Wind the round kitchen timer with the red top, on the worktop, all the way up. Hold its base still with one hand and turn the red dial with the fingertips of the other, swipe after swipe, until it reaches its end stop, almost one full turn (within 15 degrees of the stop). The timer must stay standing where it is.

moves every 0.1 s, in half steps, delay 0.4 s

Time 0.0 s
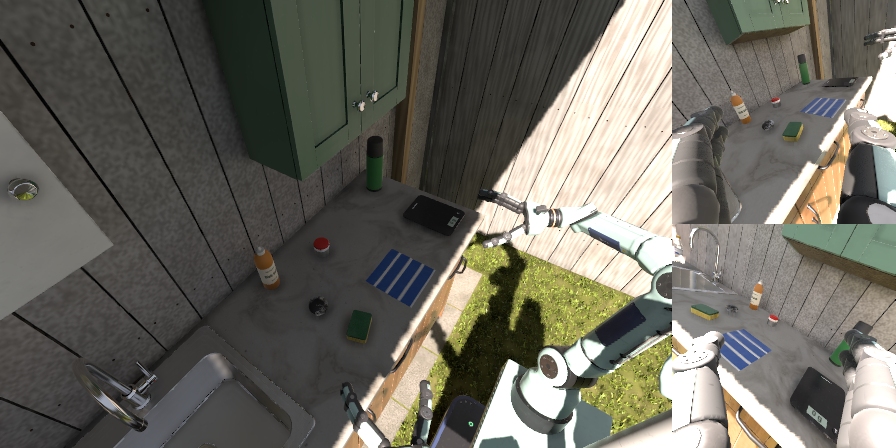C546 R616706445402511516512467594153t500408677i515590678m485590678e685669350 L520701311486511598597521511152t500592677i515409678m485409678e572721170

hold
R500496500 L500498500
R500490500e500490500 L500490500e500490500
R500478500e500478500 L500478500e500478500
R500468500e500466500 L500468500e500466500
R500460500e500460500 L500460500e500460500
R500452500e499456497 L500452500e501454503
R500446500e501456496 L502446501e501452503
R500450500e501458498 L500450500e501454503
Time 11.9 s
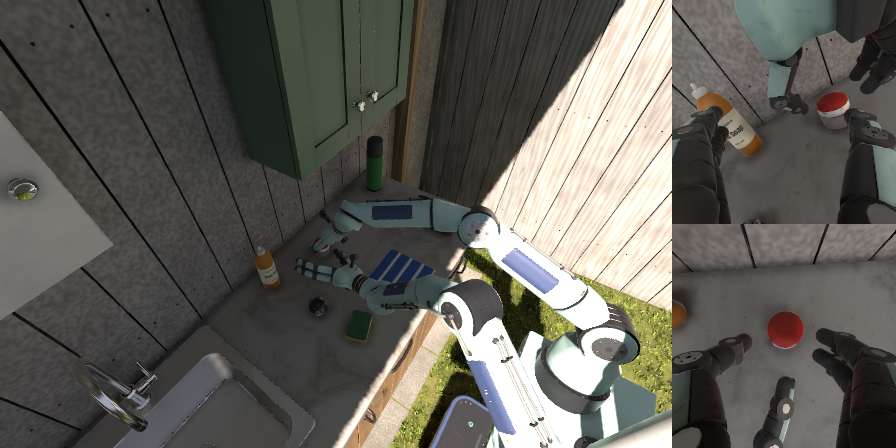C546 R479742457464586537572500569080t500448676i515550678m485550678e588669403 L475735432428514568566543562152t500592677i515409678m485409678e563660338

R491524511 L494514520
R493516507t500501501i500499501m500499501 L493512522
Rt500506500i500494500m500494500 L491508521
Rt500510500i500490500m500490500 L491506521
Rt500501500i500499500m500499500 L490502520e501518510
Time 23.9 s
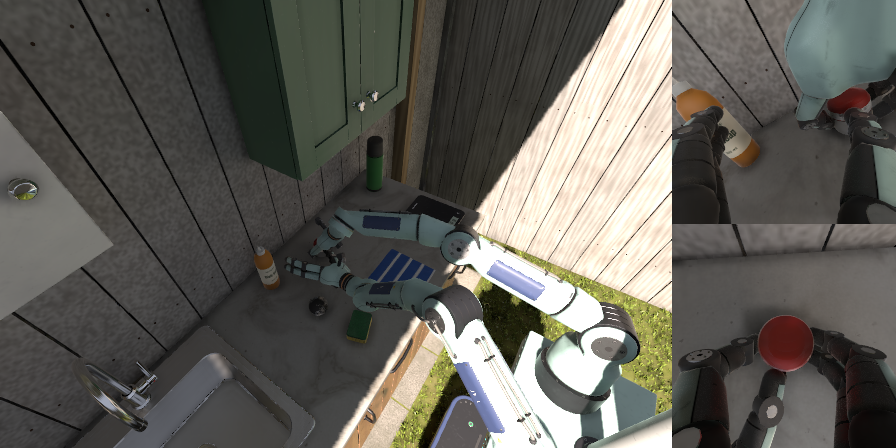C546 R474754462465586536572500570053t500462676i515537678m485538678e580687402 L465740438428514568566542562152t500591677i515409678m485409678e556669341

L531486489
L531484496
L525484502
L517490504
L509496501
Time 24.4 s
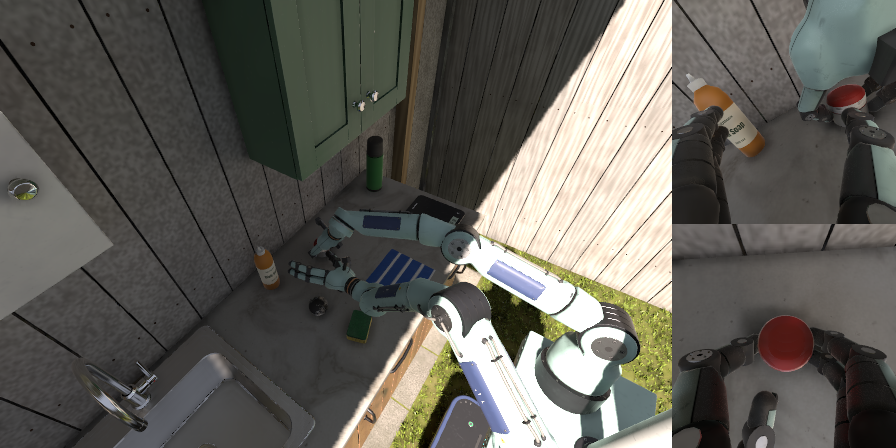C546 R474754462465587536572500570053t500462676i515537678m485538678e580686402 L469738432427513567565542563152t500590677i515409678m485409678e559665339

hold
hold
hold
Rt500512497i500490498m500490498
Rt500499500i500499500m500499500
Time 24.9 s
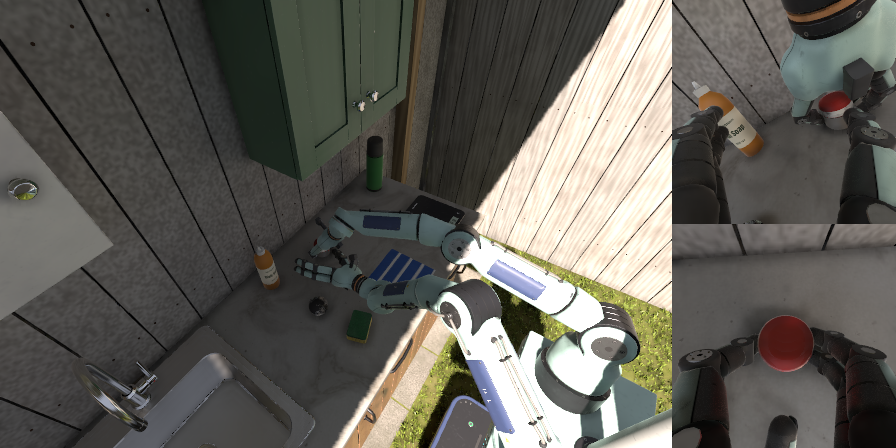C546 R474754462465587536572500570053t500462676i515537678m485538678e580686402 L474736432426513566565543563152t500591677i515409678m485409678e563661339

Ri500501500m500501500
hold
Rt500501500i500501500m500501500
Rt500499500i500501500m500501500
Rt500495500i500505500m500505500
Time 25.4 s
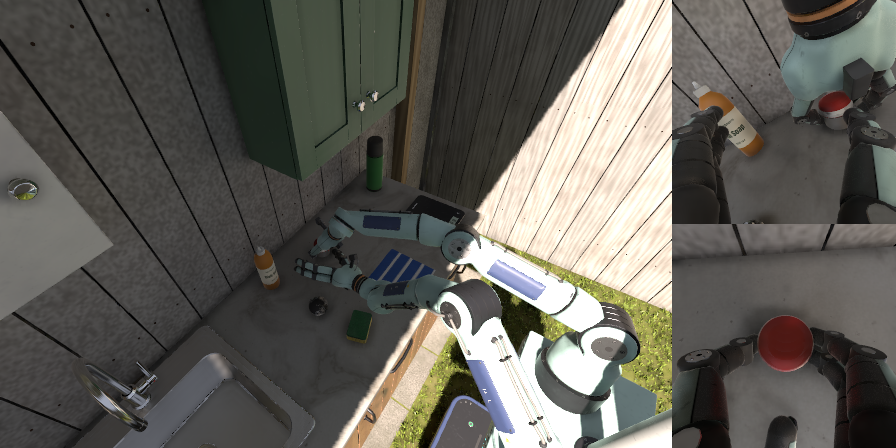C546 R474754462465586536572500570056t500460676i515538678m485538678e580686402 L474736432426513566565543563152t500591677i515409678m485409678e563661339

Rt500493500i500507500m500507500
Ri500505500m500505500
Rt500498500m500502500
R501494498t500498500i500502500m500502500
R504486493t500495500i500505500m500505500
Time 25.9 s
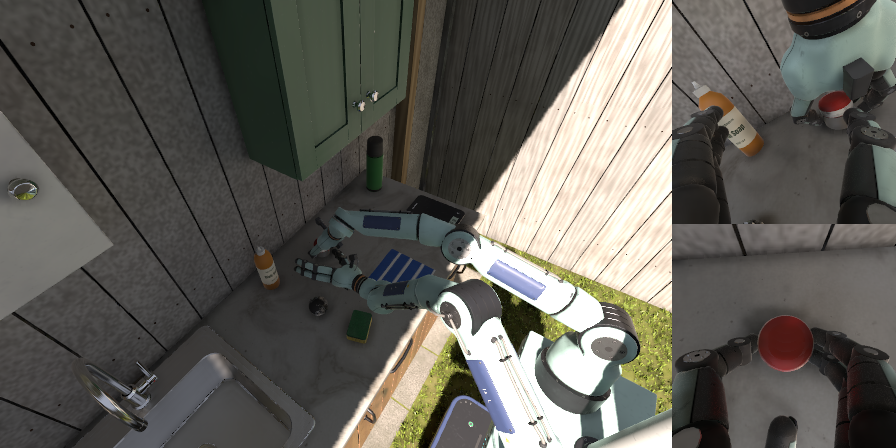C546 R474754462465586536572500570063t500457676i515542678m485542678e580686402 L474736432426513566565543563152t500591677i515409678m485409678e563661339

R510472488t500492500i500508500m500508500
R518458480t500494500m500506500e528448509
R522444476
R526436474
R527432472
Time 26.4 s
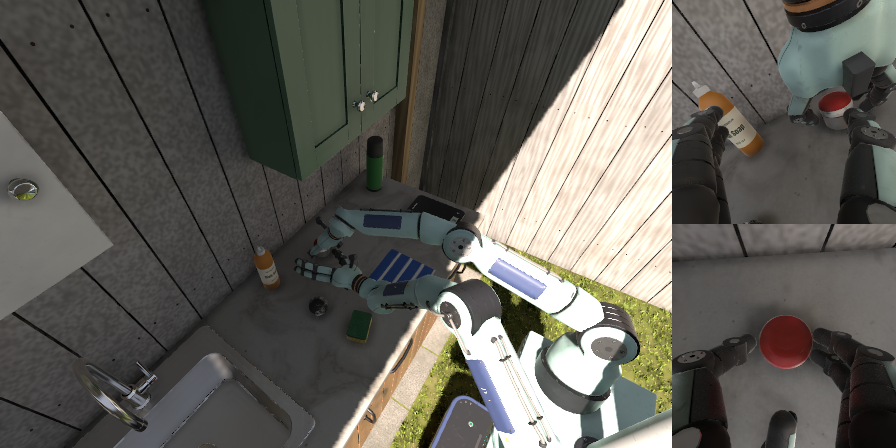C546 R475753461465586536572500570075t500450676i515548678m485548678e581684402 L474736432426513566565543563152t500591677i515409678m485409678e563661339

R527434472
R522444476
R516460482
R509476489
hold
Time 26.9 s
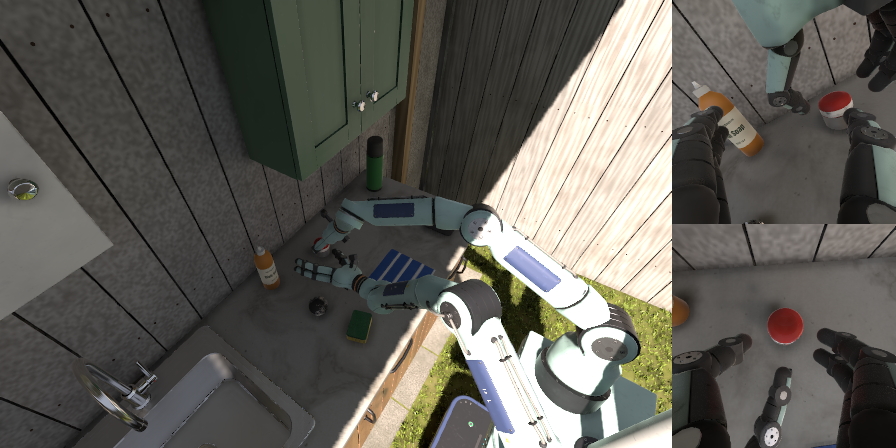C546 R480739455464586536572500570084t500446676i515553678m485552678e589668403 L474736432426513566565542564152t500591677i515409678m485409678e563661339

hold
hold
hold
hold
hold
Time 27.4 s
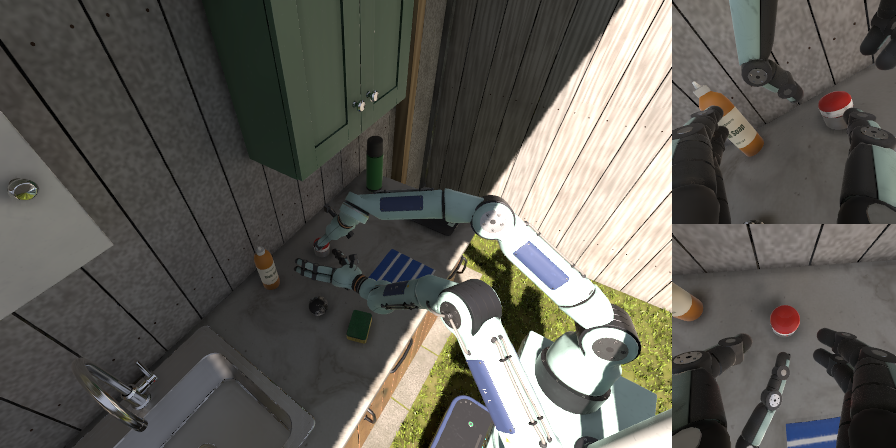C546 R484729451465586536572500570084t500446676i515553678m485552678e594660402 L474736432426513566565543563152t500591677i515409678m485409678e563661339

hold
hold
hold
hold
hold
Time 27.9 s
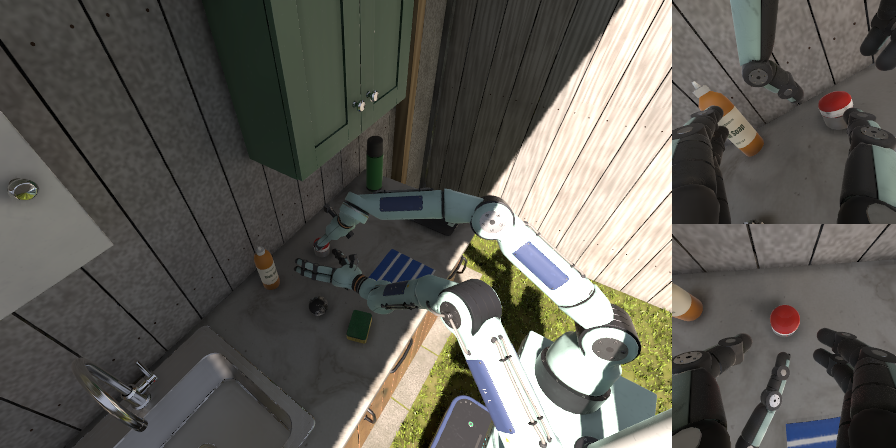C546 R484729451465586536572500570084t500446676i515553678m485552678e593660402 L474736432426513566565543563152t500591677i515409678m485409678e563661339

hold
hold
hold
hold
hold
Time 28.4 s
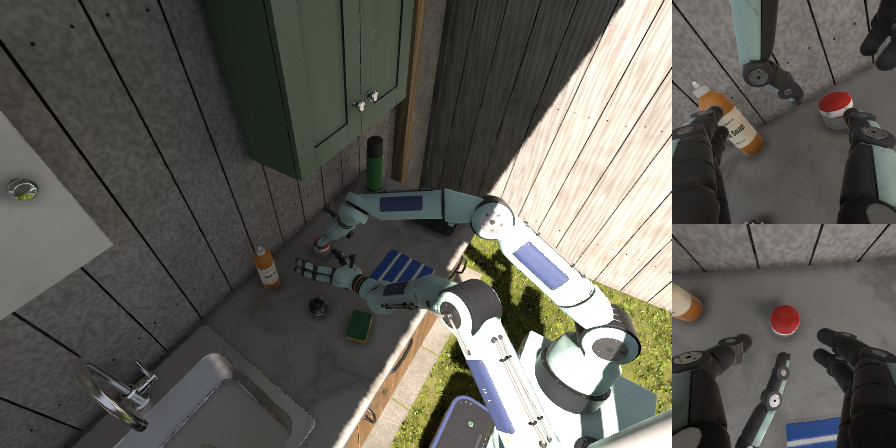C546 R484729451465586536572500570084t500446676i515553678m485552678e593660402 L474736432426513566565543563152t500591677i515409678m485409678e563661339

hold
hold
hold
hold
hold
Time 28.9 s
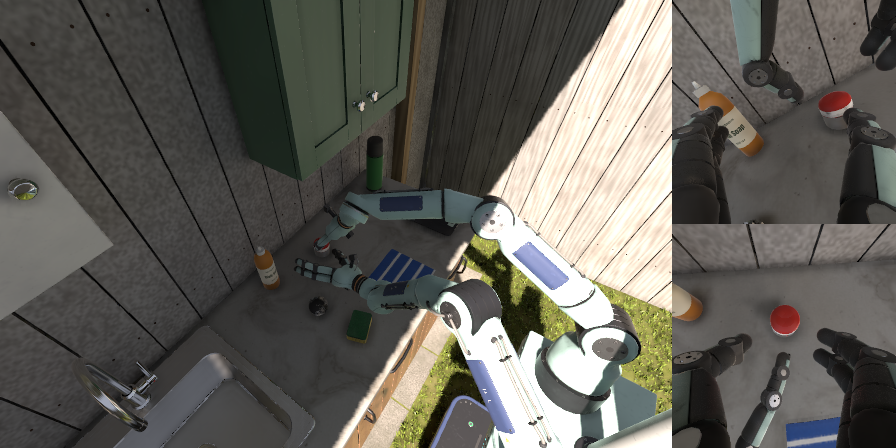C546 R484729451465586536572500570084t500446676i515553678m485552678e593660402 L474736432426513566565543563152t500591677i515409678m485409678e563661339

done
